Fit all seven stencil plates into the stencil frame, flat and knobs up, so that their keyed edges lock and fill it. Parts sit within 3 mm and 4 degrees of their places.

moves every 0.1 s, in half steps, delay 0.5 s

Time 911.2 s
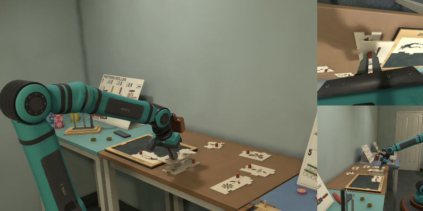C514 R503655658523590538414501552012

R408500606
R409500608502500499500
R412504604
R420514595
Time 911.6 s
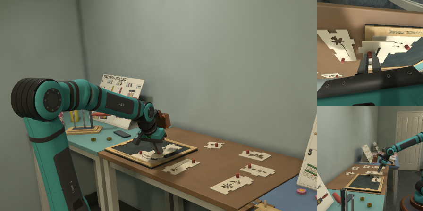C514 R488655676524590537415501553012

R433524577
R455532552501500502500
R475532528
R490522511
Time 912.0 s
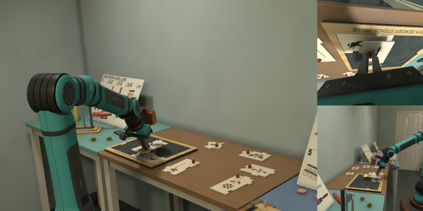C514 R473655694524589537415501553012

hold
hold
hold
hold
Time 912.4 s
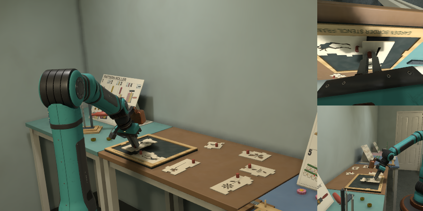C514 R463659707524589537415501553012

R501500497
R501502497
R501506497
R499508498
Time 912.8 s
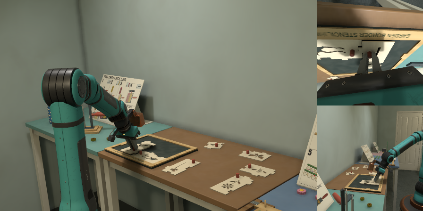C514 R462662708524589538415500553012

R498508497
R500506496
hold
hold
hold
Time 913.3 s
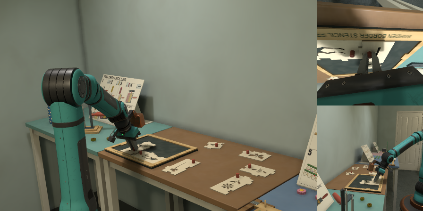C514 R462663708524589538415500553012

hold
hold
R500498496
R501498497500500500512
hold
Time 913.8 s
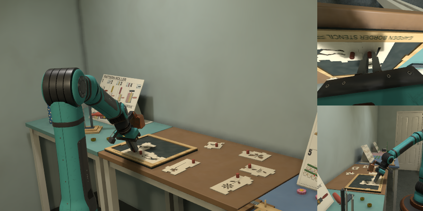C514 R462664708524589538415500553012

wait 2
R498494497500500500509
R500482496
R506468494500504500500
R523460484502514499500
R541464472502526499500
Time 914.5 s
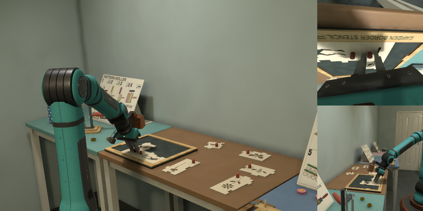C514 R462664708524589538415500553024

R558472461502536499500
R569482455500542500500
R575490453500544500500
R576494452501546499500
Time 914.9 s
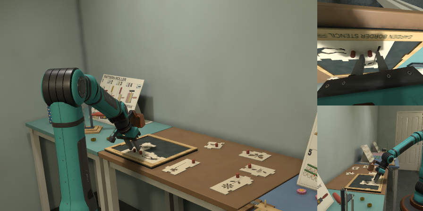C514 R463661707524590537416500554033

R575496450500546497500
R575498451500548497500
R575498448500548497500
R577498449501548498500
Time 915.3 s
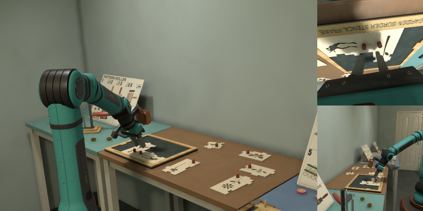C514 R473657701531589532429500570033

R574496449501546498500
R575498450498546499500
R573498450499546497500
R573498448499548498500
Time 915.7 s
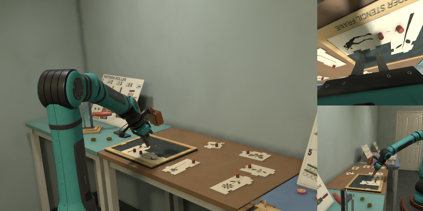C514 R486657693539589523450500587033

R573496446500548498500
R572498448500546498500
R572498449498546498500
R570498450498546498500
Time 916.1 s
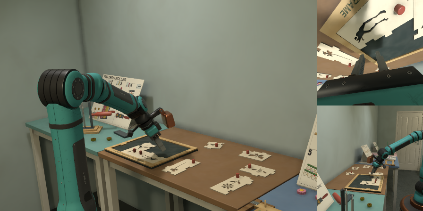C514 R498657685544589511476500597033

R563498454498542498500
R555498458500536498500
R543500469500528498500
R530500478500520498500
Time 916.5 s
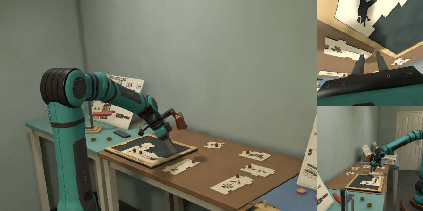C514 R511657676546589499503499600033

R515500487
hold
R501498496
hold
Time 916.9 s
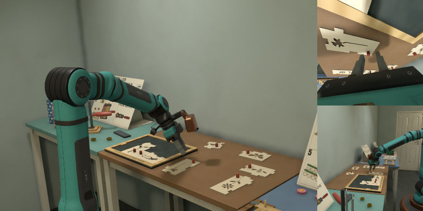C514 R522657669545589488527500596033

hold
R506512494501500502500
R514526491
R519538489
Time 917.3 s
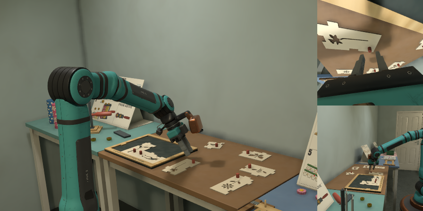C514 R525657667545588485533500594033

R520538491
R516530492
R511522494500500500500
hold
R501504496
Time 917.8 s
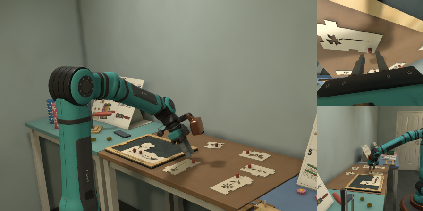C514 R526661666544589485533500594033

hold
R499498498500500500467
hold
hold
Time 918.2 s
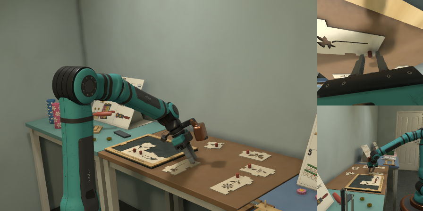C514 R529666665544589485533500594033

hold
hold
hold
R499480498
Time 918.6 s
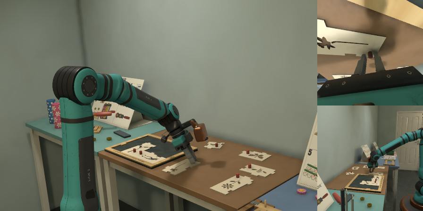C514 R529666665544589484533500594012

R496462499500496500500
R486446509500486500500
R474442517500474500500
R465452528500462500500
R457466533500456500500
R454482534500454500500
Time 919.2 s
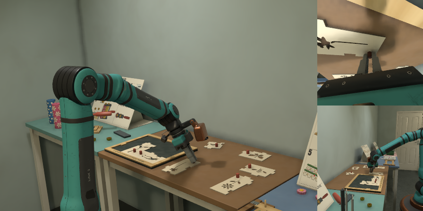C514 R529664665544589485532500595012

R452492535502452500500
R454496535502452502500
R454496534502452502500
R453496535502452502500
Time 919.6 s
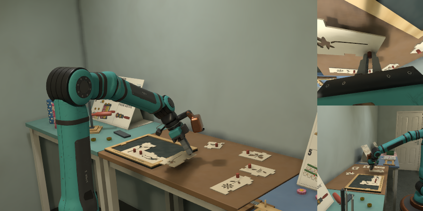C514 R524656670546589493514501599012

R450498535502452500500
R452496535500452500500
R451498533500452500500
R451498535500452500500
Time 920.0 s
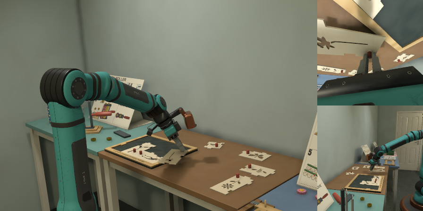C514 R516655676546589506486501599012

R449498534502452501500
R450496534502452501500
R450496534502452501500
R450496533502452501500
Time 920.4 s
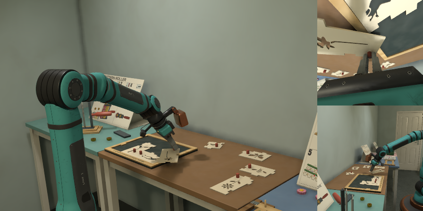C514 R508655682543589518458501591012

R450498533502452501500
R448498533501452501500
R448498532501452502500
R447498532500452500500
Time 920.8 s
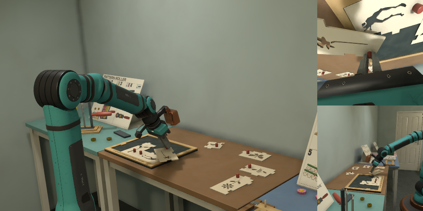C514 R499655689536589530434501576012

R448496531500452500500
R449498532498452501500
R448496530501452502500
R448498532501452502500
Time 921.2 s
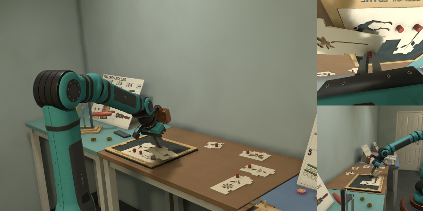C514 R491655695526588539416501554012

R446496530501452502500
R447496530500452502500
R448498530500452502500
R448498528500452502500
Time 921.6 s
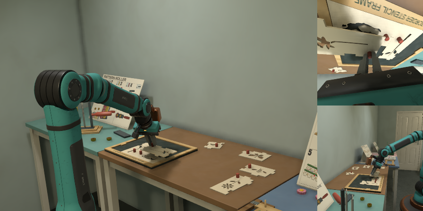C514 R482655700514589544404501528012

R448498528500452502500
R448496528500452500500
R447496529500452500500
R447498527500452500500
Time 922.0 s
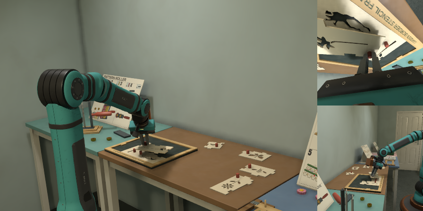C514 R473655706501589546400501500012

R448496527499452502500
R447498527499452502500
R448498527499452502500
R449496527502452501500
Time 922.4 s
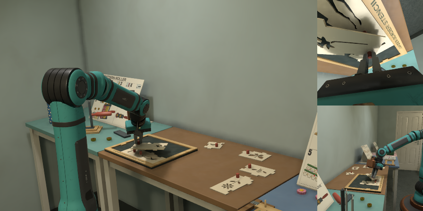C514 R464655711488589544404501472012

R450496525502454501500
R449496524502452501500
R449498525499452502500
R451500524499452501500
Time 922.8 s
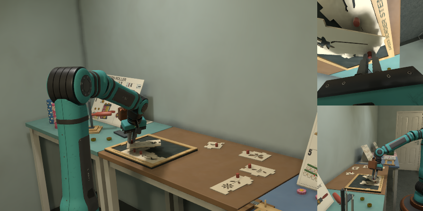C514 R455655716476589539416501446012

R452500523500454500500
R454510522500458500500
R461520518500462500500
R473530513500474500500
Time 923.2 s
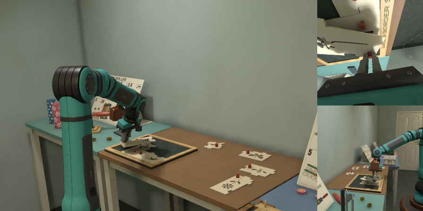C514 R447655721465589531435501424012

R483532506501484502500
R492524501
hold
hold
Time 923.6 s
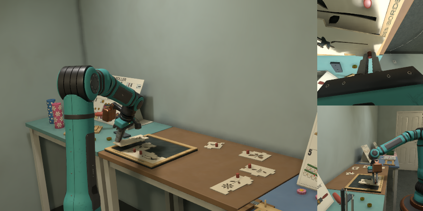C514 R439657725459589520456500410012

hold
hold
R502500499
R502502499
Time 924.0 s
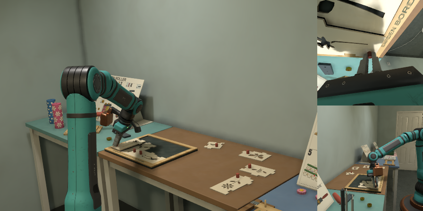C514 R437662726457588518463500407012

R502506499
R499506498
R499506498
hold
R499500498
hold
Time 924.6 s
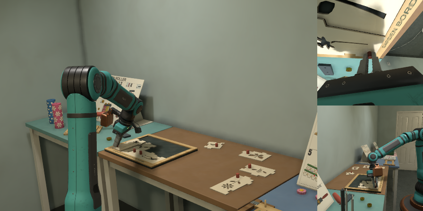C514 R437663726457588518462500407012

hold
R499498498499500498512
hold
hold
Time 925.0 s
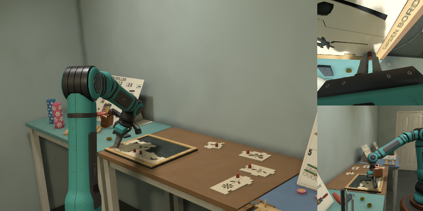C514 R437664726457588518462500407012

hold
R501488497500500500508
R502472495500502500500
R511460489500510500500
R526460479502522499500
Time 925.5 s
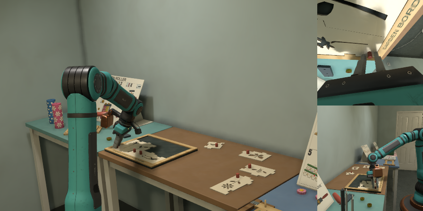C514 R437664726457589517462500407024

R541468469502534499500
R551480463500542500500
R557488458500548500500
R560494456500550500500
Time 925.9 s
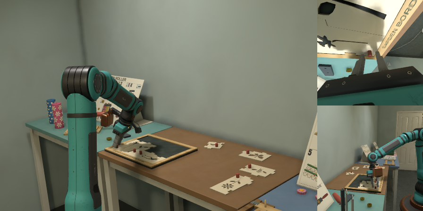C514 R438661726458589518461500408032

R560496457502550499500
R560498457502548499500
R561498457501548499500
R561498455500548500500
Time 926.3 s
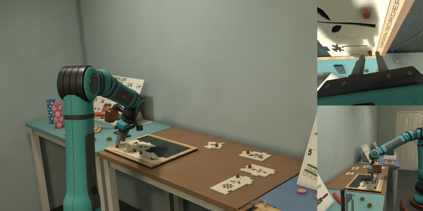C514 R446657721463589527441500419032

R562496454498550499500
R561498454498550499500
R562496454499550497500
R561498453501548498500
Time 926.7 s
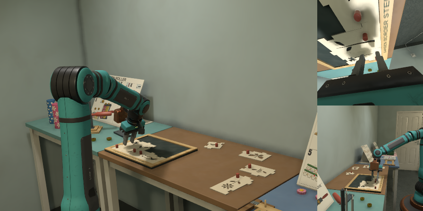C514 R457657714472588537420500439032

R562496455501548498500
R563496454501550498500
R563498452500550498500
R563498452500550498500
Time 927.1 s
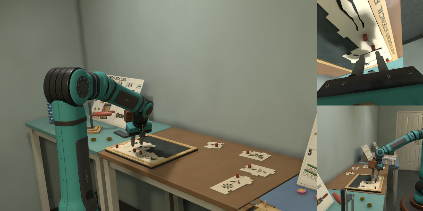C514 R467657706483589543406499465032

R563498452500548498500
R561496451498548498500
R562496451498550498500
R561498452500550498500
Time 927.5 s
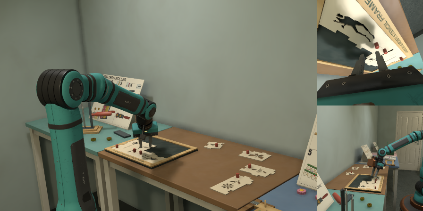C514 R478657698497589546400500494032

R562498451500550498500
R562498449499550498500
R562496450499550498500
R562496450499548498500
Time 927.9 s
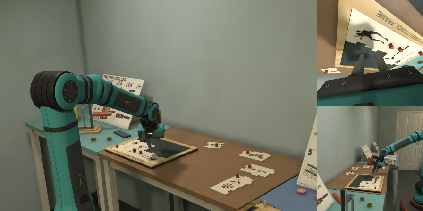C514 R489657690510589545403500523032

R561496450499548498500
R562498448499548498500
R560498447499550498500
R560498448499550499500
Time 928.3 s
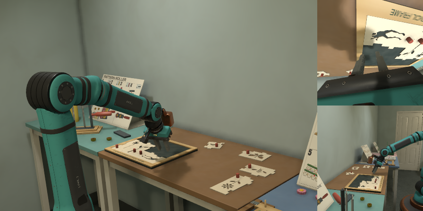C514 R500657682523589540414500550032

R559498449499550499500
R560498448498550499500
R560498449498550499500
R561496448498550499500
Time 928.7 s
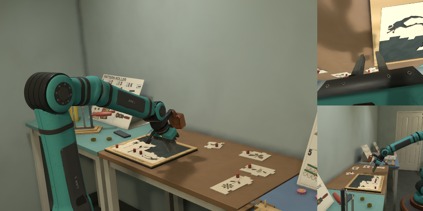C514 R510657674533589532431500573032

R560496447498550499500
R559496446498550499500
R557498447498550499500
R558498446498550500500
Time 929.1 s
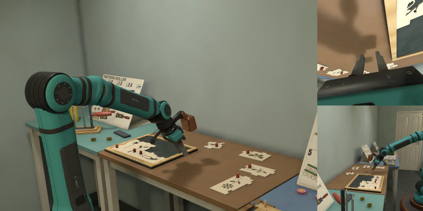C514 R520657665541589521455500590032

R558498447498550500500
R557498447498548498500
R555496447498548498500
R555496447498550498500
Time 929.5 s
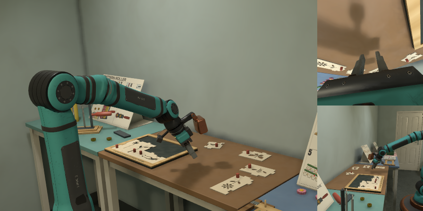C514 R531657656545589508483500599032

R556496447498550500500
R555498448498550500500
R556498447498550501500
R553498447497550499500
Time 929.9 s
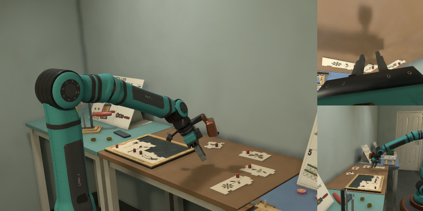C514 R540657648545589495512500599032

R553498448499548498500
R554498448499548498500
R552498451500546500500
R547498456498544501500
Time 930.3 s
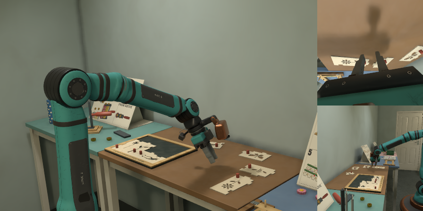C514 R550657639541589481541500591032

R537498463498536501500
R526500472497528500500
R518500481499518499500
hold
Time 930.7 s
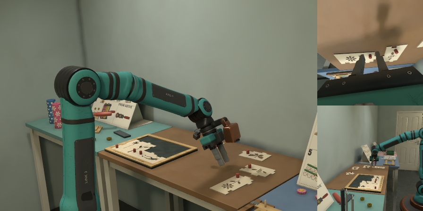C514 R559657630534589471565500576032

hold
hold
hold
R502512491
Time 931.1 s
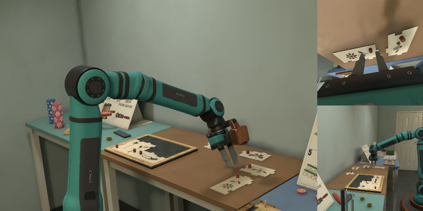C514 R565657625528589464578501563032

R507526485
R510538480
R512538481
R510530485
R506522489
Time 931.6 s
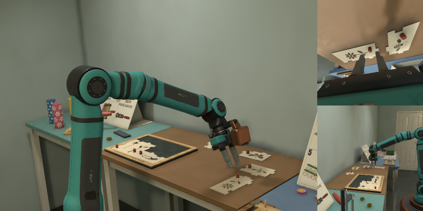C514 R565657624528589464579501562032

R502512494
hold
hold
R498498499501498498468
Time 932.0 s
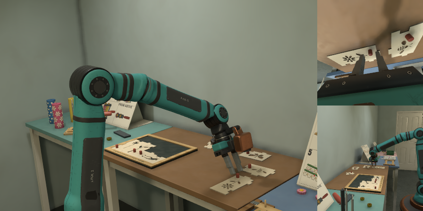C514 R567664621528589464579501562032

hold
hold
R500498500500500500500
hold
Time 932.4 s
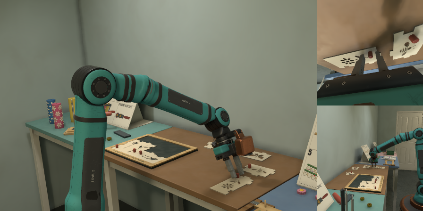C514 R568666621528589464579501562032

hold
hold
R498480499
R496462502500496500500
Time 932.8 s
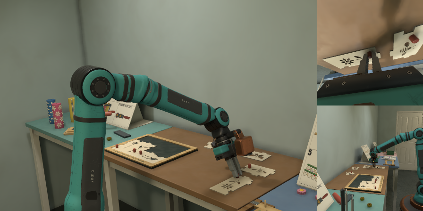C514 R568666621528589464578500562012

R488446511500484500500
R479442519500472500500
R474452528500462500500
R470466532500456500500
R468484536500452500500
